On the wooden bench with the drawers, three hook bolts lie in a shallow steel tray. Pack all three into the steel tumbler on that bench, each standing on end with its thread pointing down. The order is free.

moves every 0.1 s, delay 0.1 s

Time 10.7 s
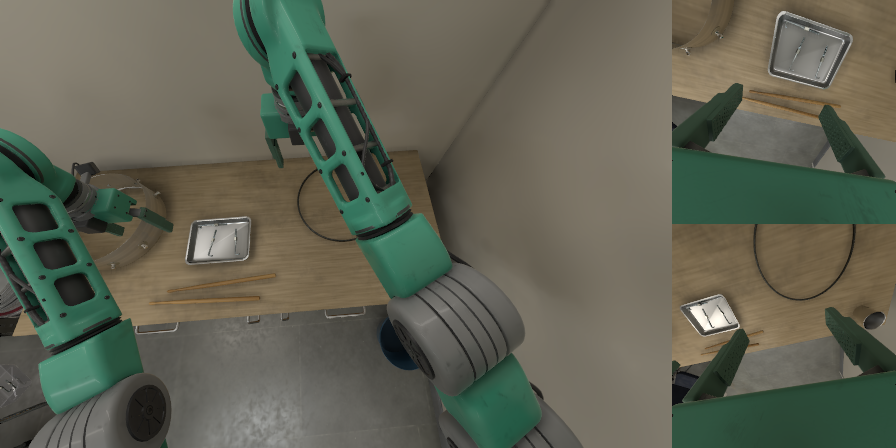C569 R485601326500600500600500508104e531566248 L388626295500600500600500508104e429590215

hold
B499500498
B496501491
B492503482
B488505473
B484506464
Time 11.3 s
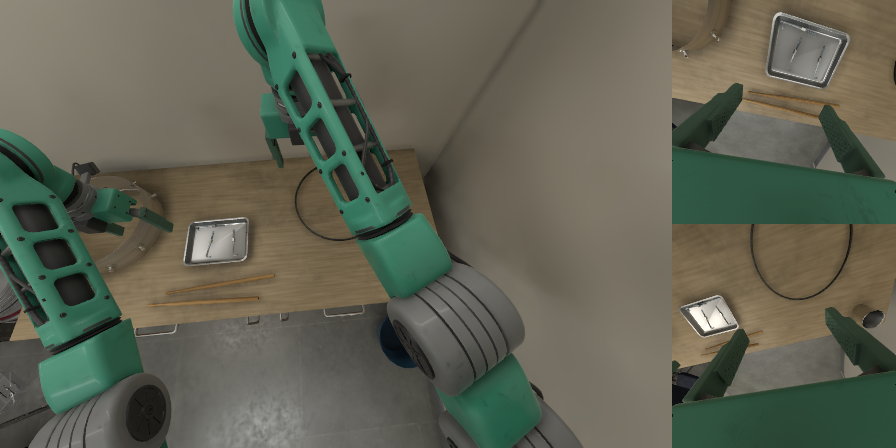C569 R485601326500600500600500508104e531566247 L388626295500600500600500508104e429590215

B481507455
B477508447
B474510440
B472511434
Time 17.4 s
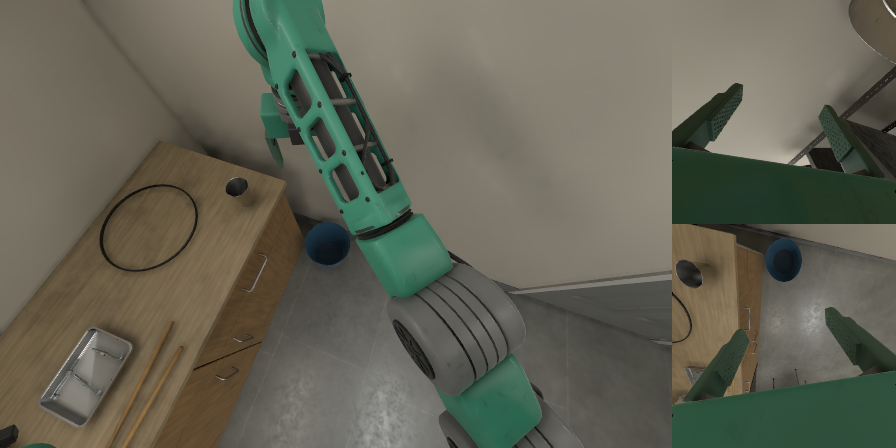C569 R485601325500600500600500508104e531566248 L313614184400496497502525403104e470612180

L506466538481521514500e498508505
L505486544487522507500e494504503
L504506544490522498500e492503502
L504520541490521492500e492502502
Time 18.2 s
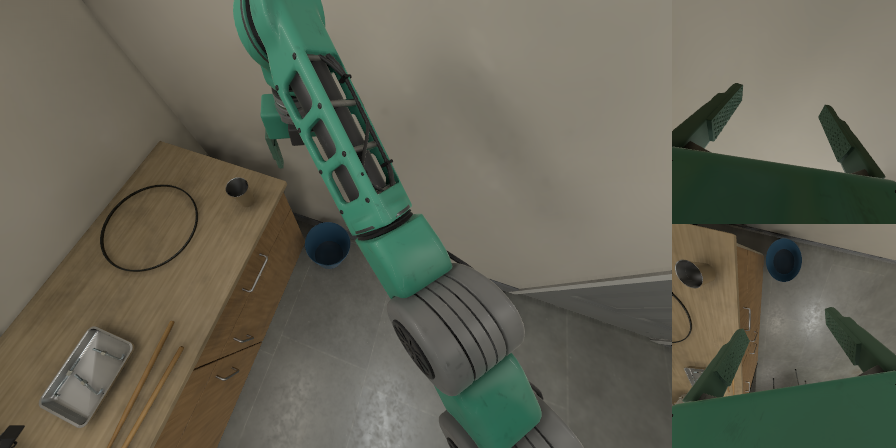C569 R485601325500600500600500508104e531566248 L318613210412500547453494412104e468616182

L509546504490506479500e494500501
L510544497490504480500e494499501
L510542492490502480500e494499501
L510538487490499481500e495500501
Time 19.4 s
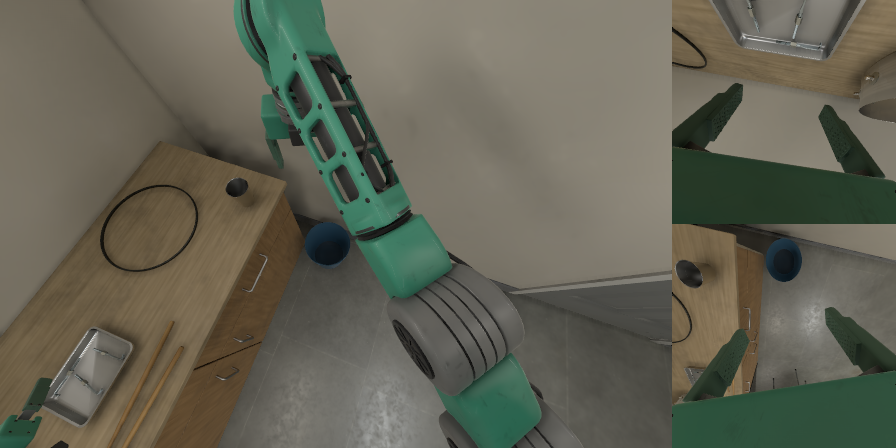C569 R485601326500600500600500508104e531566248 L328651201435565539449500414104e464615183

hold
L500501500500500499500
hold
hold
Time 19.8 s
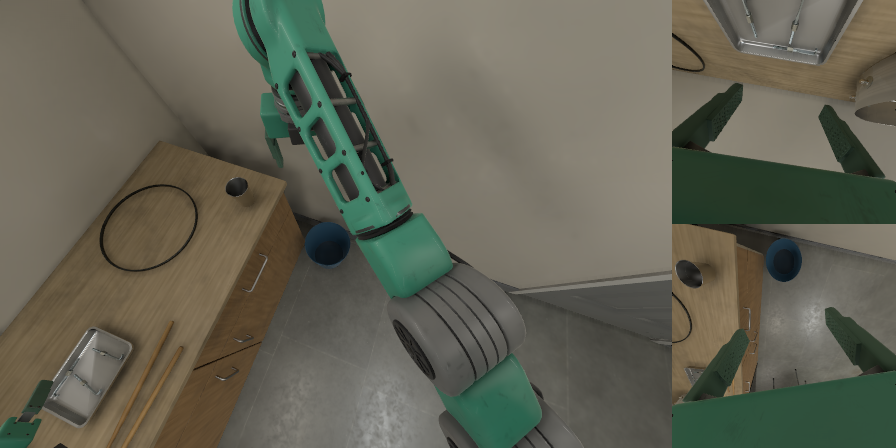C569 R485601325500600500600500508104e531566248 L329652200436567538449500414104e463616183

L500508500500500500460
L500518500500500500460
L501532500500500500460
L500539500
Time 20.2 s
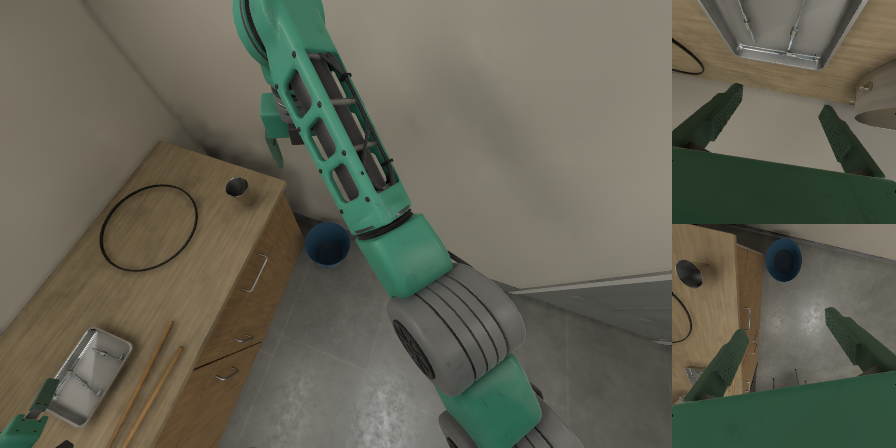C569 R485601325500600500600500508104e531566248 L328656200436567538449500414104e463616183

L501544500
L500542500500499501460
L500534500500499501460
L500523500500500500460
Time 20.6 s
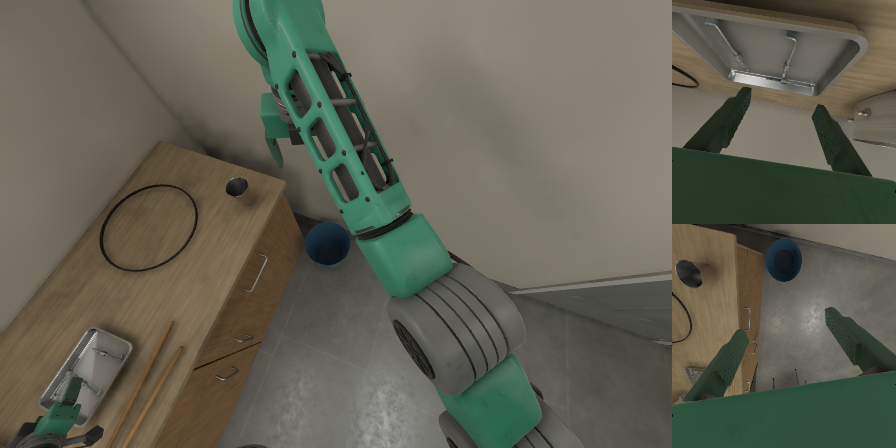C569 R485601325500600500600500508104e531566248 L328672200436567538450500414077e463619183

L500511500500500500460
L500504500500500500460
L501501500499500500461
hold
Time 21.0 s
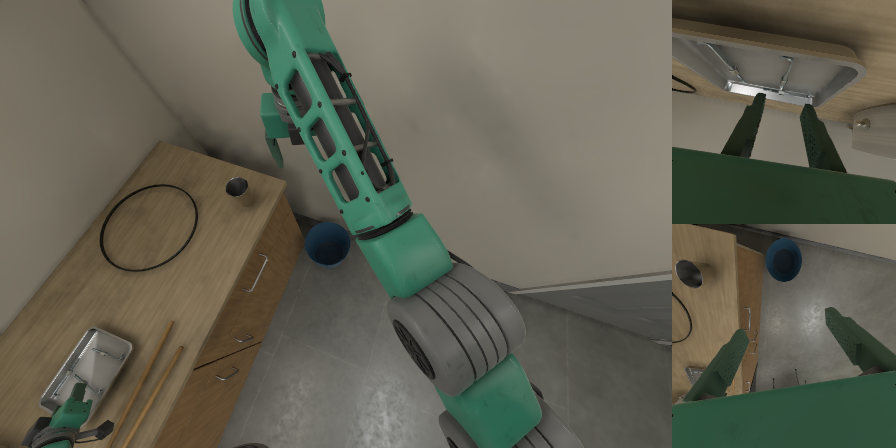C569 R485601325500600500600500508104e531566248 L329676200436567538450500414041e463620183

L500500500500500500500
hold
hold
hold
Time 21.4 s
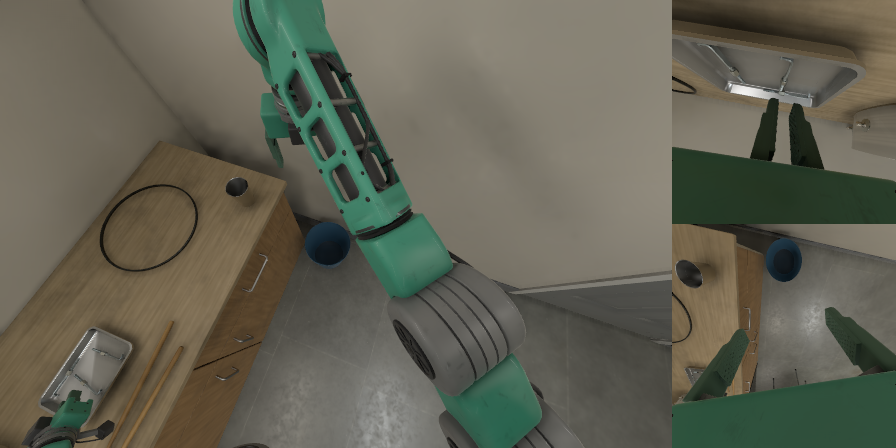C569 R485601325500600500600500508104e531566248 L329676200436567537450500414016e463620183

L500508501
L501516503
L502522503
L501520502
L500517500
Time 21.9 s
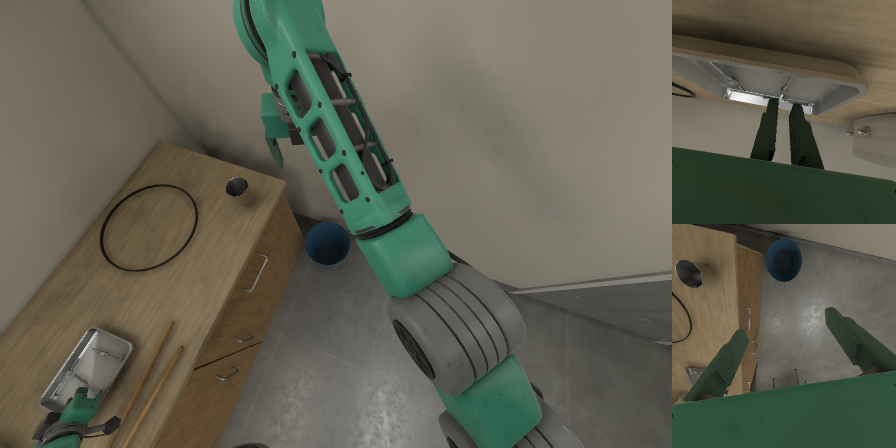C569 R485601325500600500600500508104e531566248 L329681201436567537450500414016e462621183

L500513500
L501510500
L500506500
L499502500
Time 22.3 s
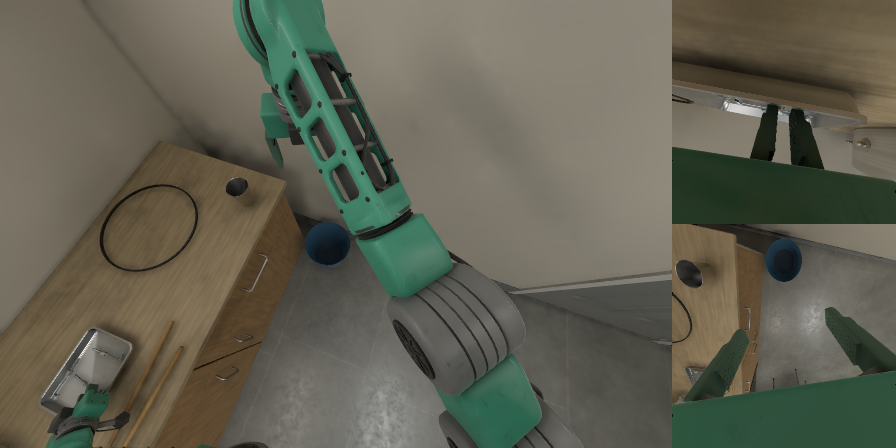C569 R485601325500600500600500508104e531566248 L329687201436567538450500414016e461622183

hold
hold
L501500500500500500484
hold
L500500500
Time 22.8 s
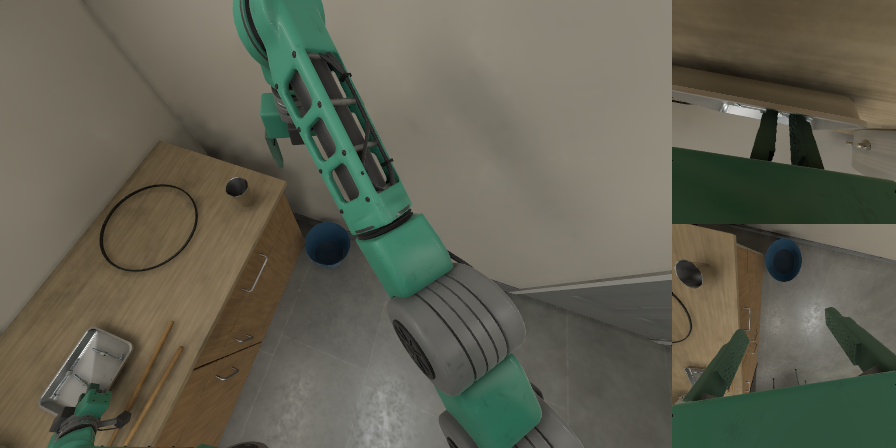C569 R485601325500600500600500508104e531566248 L329688201436567537450500414016e461622183

hold
hold
hold
hold
hold
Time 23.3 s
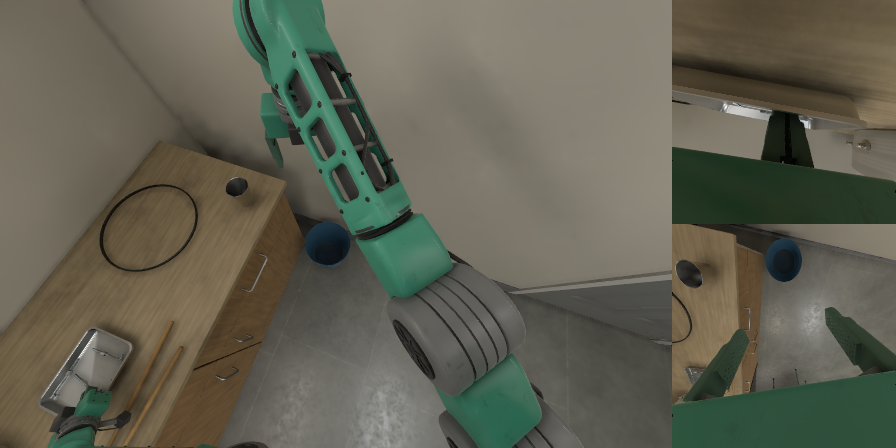C569 R485601325500600500600500508104e531566248 L329688201436567537450500414002e461622183

hold
hold
L500496500
L500489500
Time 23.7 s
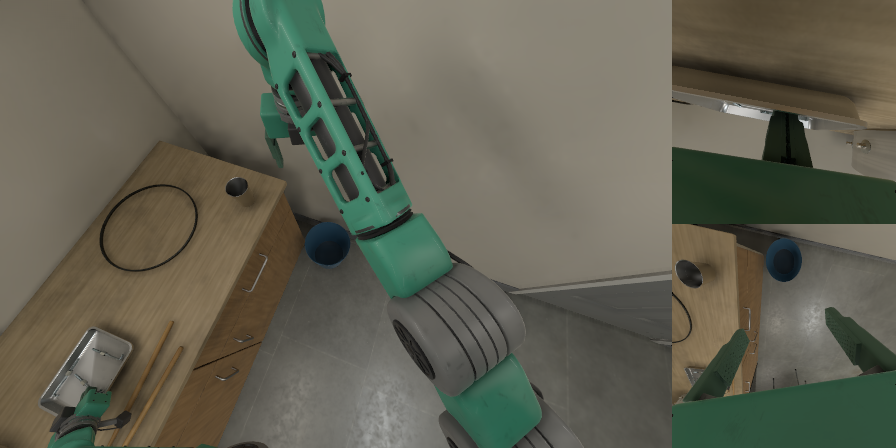C569 R485601325500600500600500508104e531566248 L329688201436567537450500414001e461622183

L500479500
L499471500
L500471500
L499475500
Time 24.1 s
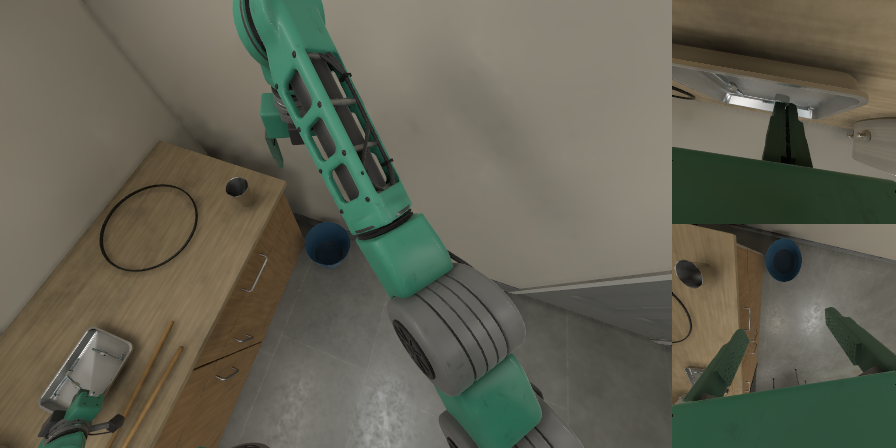C569 R485601325500600500600500508104e531566248 L329681201436567537450500414001e463620183

L500485500
hold
hold
L500500500
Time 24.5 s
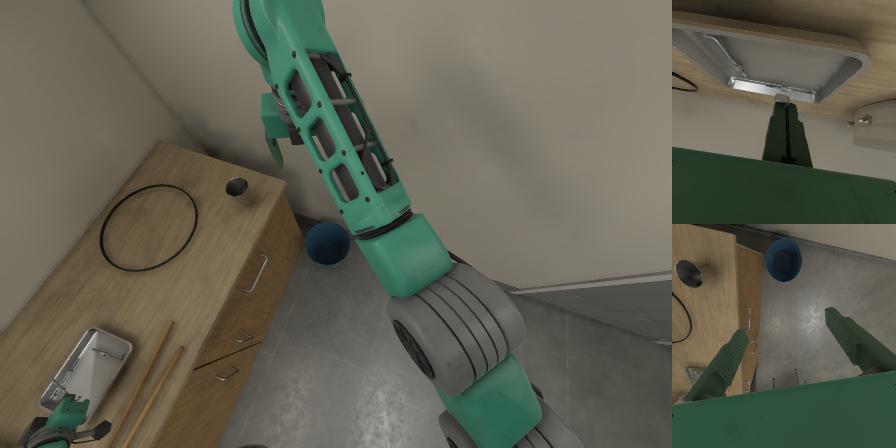C569 R485601325500600500600500508104e531566248 L329674201436567537450500414001e463619183

hold
L501498501500501500500
L504492507499503499500
L508485516498506498500
L515476529496516495500
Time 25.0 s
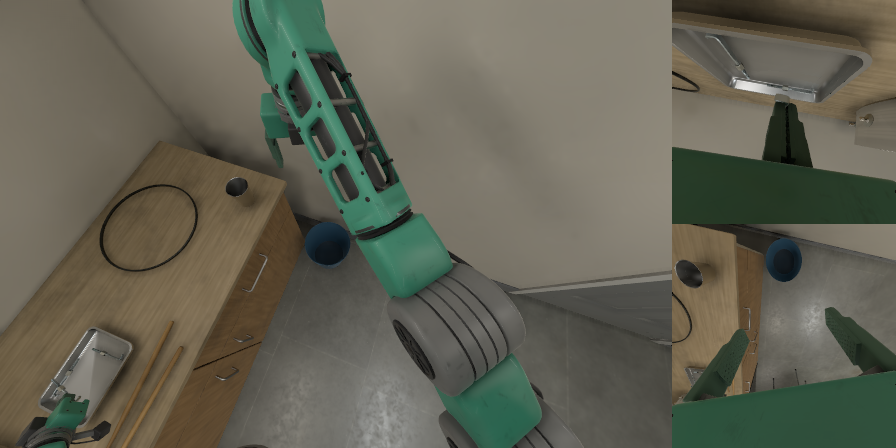C569 R485601325500600500600500508104e531566248 L330673202437567538448500414001e464619183

L521471539493527492500
L526468547491535490500
L529470551489538490500
L532473552487538491500
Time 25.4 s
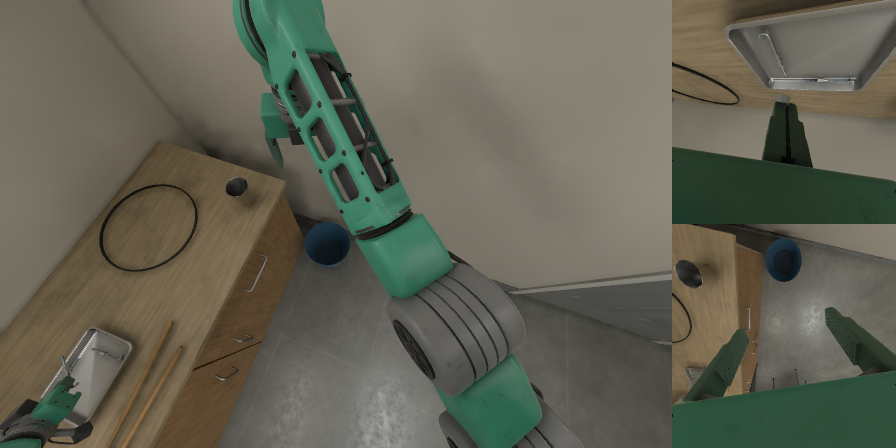C569 R485601325500600500600500508104e531566248 L337663215455575548425498433001e460617181

L534475554486539492500
L534478554485539494500
L534480553485539496500
L534482553484539499500
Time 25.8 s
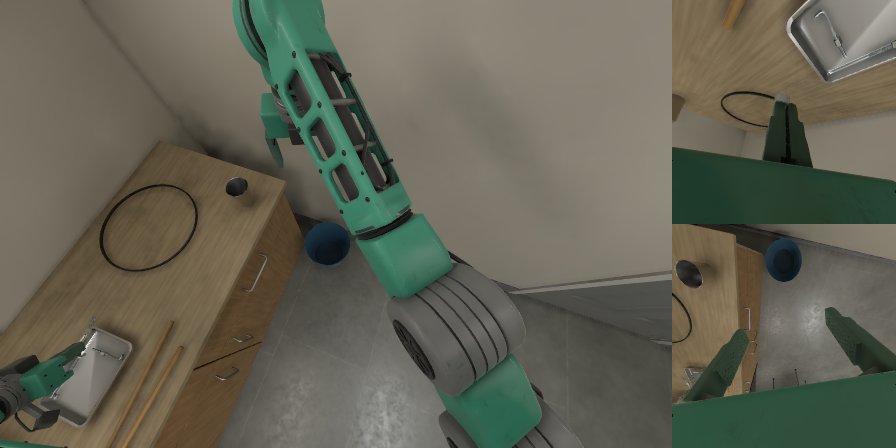C569 R485601325500600500600500508104e531566248 L349653236488587547402499478001e447613182

L534484553484539501500e468489521
L534486554485539503500e472490526
L533487553486538504500e477490529
L533488552486538506500
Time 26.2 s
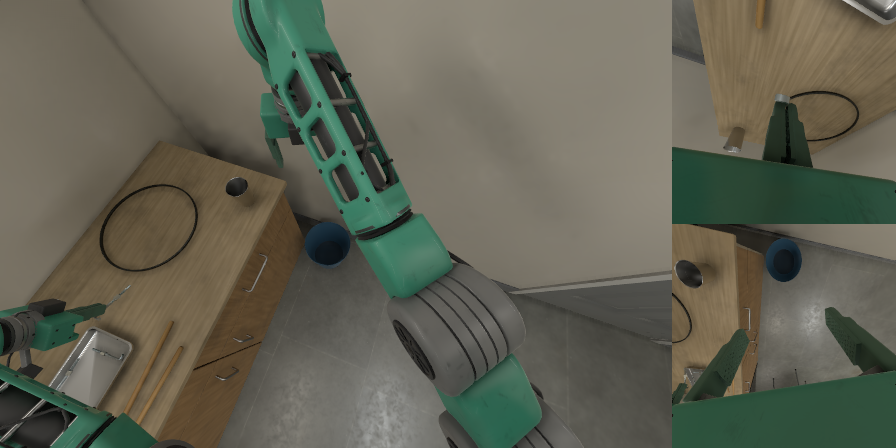C569 R485601325500600500600500508104e531566248 L362647256507596528404499530001e435609189

L532490552487538508500
L532492552489538510500
L531493552490537512500e498490535
L530494551492537513500
